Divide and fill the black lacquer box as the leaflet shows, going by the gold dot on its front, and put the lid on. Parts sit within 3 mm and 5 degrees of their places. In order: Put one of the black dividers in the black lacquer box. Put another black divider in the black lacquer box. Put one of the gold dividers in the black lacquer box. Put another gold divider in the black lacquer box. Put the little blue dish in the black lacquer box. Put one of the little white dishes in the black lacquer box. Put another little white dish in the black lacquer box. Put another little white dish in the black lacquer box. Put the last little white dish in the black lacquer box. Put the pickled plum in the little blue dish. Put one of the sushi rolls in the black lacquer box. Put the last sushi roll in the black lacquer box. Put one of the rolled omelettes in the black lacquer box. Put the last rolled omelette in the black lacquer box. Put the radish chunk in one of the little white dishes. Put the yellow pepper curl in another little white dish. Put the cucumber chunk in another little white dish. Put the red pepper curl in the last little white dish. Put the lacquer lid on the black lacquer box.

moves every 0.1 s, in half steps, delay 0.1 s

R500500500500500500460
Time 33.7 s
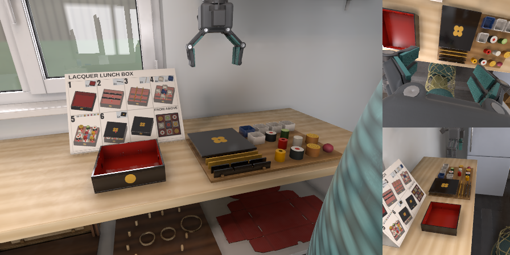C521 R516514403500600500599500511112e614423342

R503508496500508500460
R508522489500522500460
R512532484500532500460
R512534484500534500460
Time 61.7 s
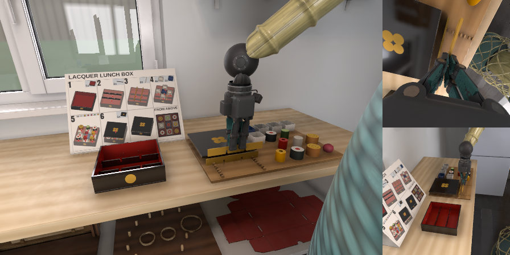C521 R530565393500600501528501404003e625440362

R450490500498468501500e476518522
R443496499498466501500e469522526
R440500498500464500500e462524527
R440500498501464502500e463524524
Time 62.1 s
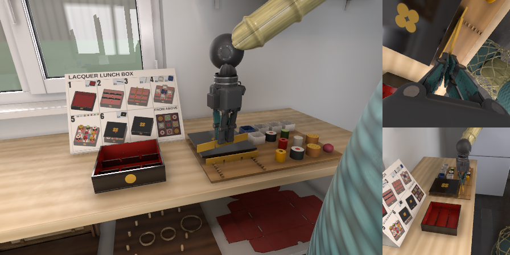C521 R521563392500600500548500412003e620443366

R440500498501464502500e463526524
R440500498500464500500e463528524
R440500498500464500500e459526522
R440498498501464502500e461526521
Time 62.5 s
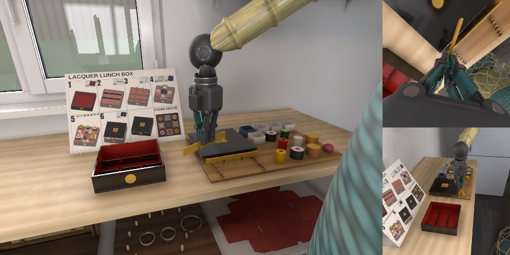C521 R507563392500600500570500429003e611449372

R440498498501464502500e460526519
R440500498500464500500e458528518
R440500498500464500500e457528517
R440500498500464500500e458528516
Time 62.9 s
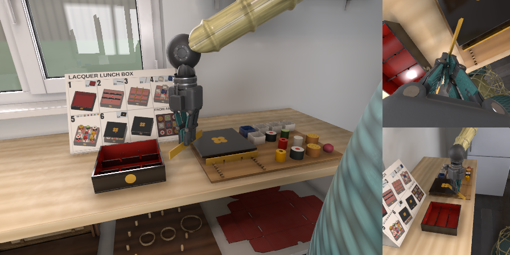C521 R492562392501600500589500455003e599456377

R440498498501464502500e457528514
R441498500501464502500e457530514
R440500498500466500500
R437500497500466500500
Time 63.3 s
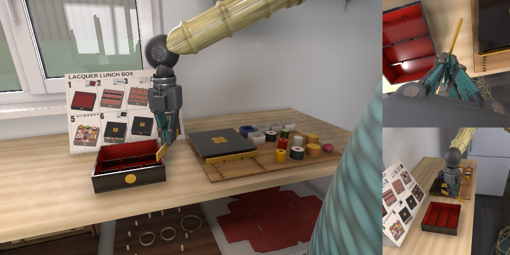C521 R479562392500600500598500481003e589463380

R426500497501466502500e442534506
R418500496501466502500e436540507
R419502498500464500500e433538502
R427504499501464502500e438536499
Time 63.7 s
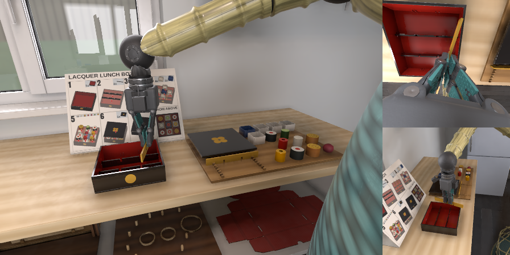C521 R465562391500600500600500504003e579469381

R437504497501464502500e447534499
R447504499501464502500e457532500
R459508499501466502500
R468512499500466500500
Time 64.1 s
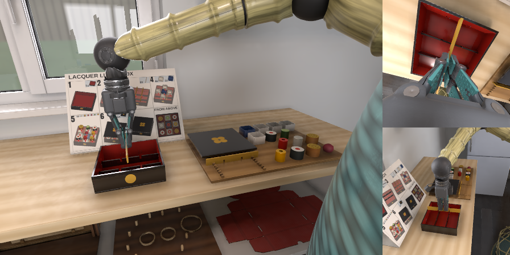C521 R450563391500600500595500532003e566477381

R477512499500474500500
R486514499501482502500
hold
R500500500500498500500
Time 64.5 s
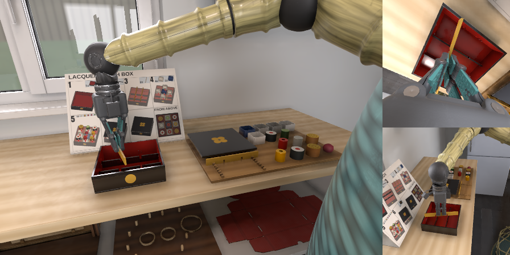C521 R444566391500600500586500551003e561481381

hold
hold
hold
hold
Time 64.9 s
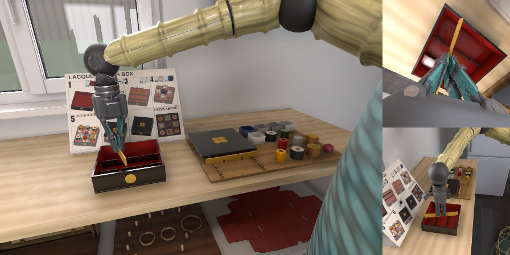C521 R444566391500600500586500551003e561481381

hold
R500508500
R500514500
R500520500e501514506
R500520500500502500500
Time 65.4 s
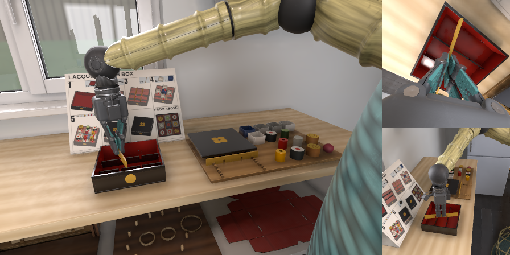C521 R444568391500600500586500551003e561483382

R500520500500516500500
R500516500500530500500
R502516499500536500500e496496497
R502516499500534500500e497500499
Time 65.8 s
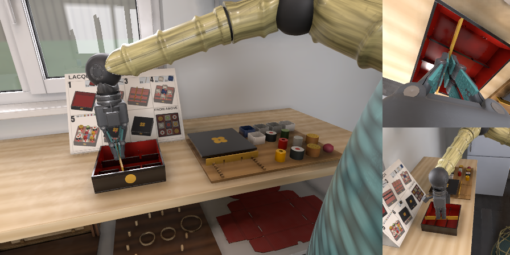C521 R444572391500600500593500537003e560483381

R500520500500520500500
R500522500
R497516499
R497508499
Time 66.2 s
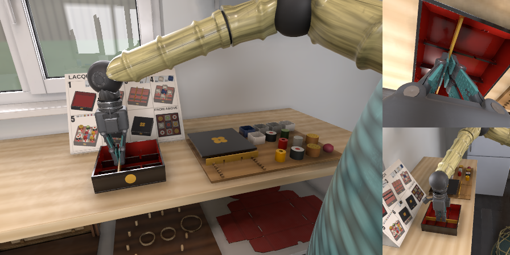C521 R444577391500600500597500526003e559484381

R502502499
R504502500
R502502499
R497502499
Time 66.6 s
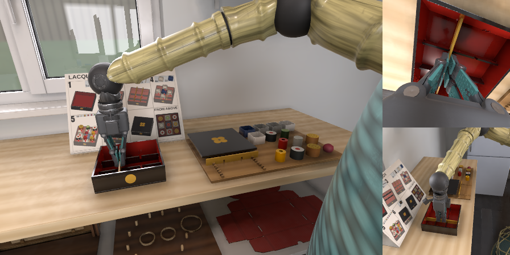C521 R445577391500600500597500526003e559484381

R498502501
R501502502
R503502501
R501504497
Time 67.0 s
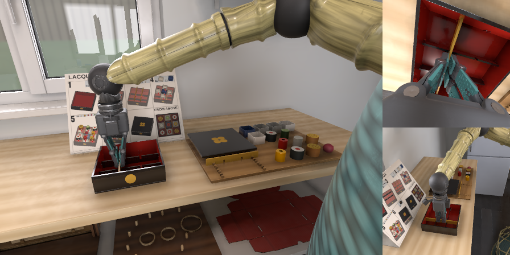C521 R445578391500600500597500526003e559484381

R499508498
R500512500
R500512500
R500508500
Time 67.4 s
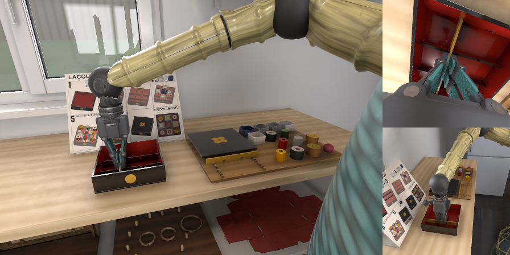C521 R445580391500600500597500526003e558485381

R500504500
hold
hold
R500504500500500500510
R500504500500500500505
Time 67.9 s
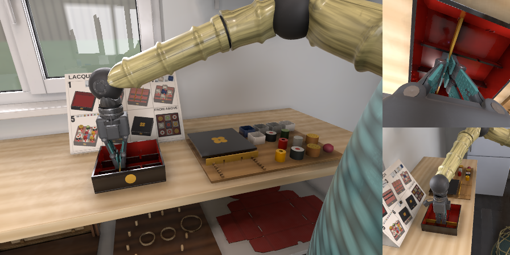C521 R445581391500600500597500526003e558485381

hold
hold
hold
R500498500
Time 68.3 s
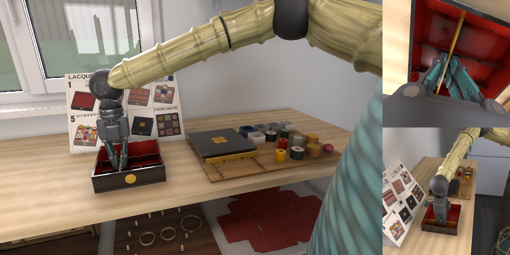C521 R445581391500600500597500526011e558485381

hold
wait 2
R500476500e507496501
R500452500
R504432500
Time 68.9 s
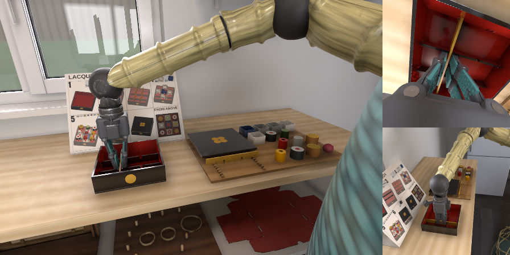C521 R444579391500600500597500526011e559485381

R509426500500502500500e519464492
R526444502500514500500
R544472506500526500500
R557490505500532500500e552468504
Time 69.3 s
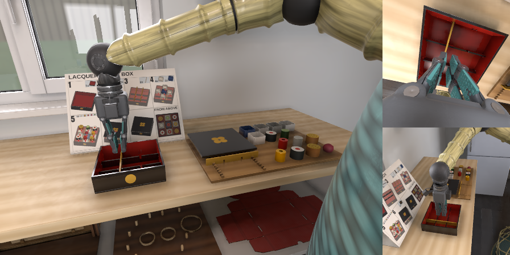C521 R447565391500600500598500521011e563477380

R566498505497536499500e558472507
R571502505497536499500e558468503
R571502505500536500500e556466499
R571500505499536498500e555468497
